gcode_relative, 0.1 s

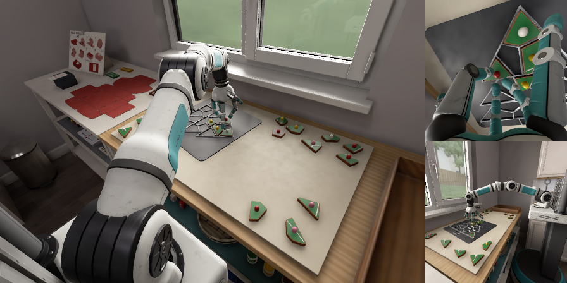R 715 328 59, 2 -8 -100, -24 97 -9, 23, tips 0 -20 147, 107 -35 134, 11 16 146, -12 16 146, -108 -35 133. Base. Camera 44 -211 613, 56 53 -63, 64 -76 -7

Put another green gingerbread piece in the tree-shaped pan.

G91 G1 X4.0 Y-9.3 Z4.7 A0.0 B0.0 C1.9 S23.7
